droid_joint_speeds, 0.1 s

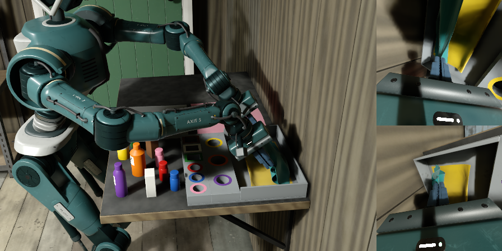R joints 82 36 -90 73 68 -52 -59, 678 -207 898, 57 13 -81, -80 -17 -58, 2. L joints 90 -3 -104 58 -120 70 -7, 642 -23 900, 57 13 -81, -79 -18 -59, 3. Torso joints 359. Base. Camera 629 -1235 1608, -15 85 -50, 99 15 -3

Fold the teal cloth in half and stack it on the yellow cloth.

[-0.05, 0.06, -0.04, 0.13, -0.08, -0.03, 0.09, 0.96, -0.06, 0.02, 0.00, 0.08, 0.03, 0.02, 0.05, 0.95, 0.000, 0.000, 0.000, 0.00]
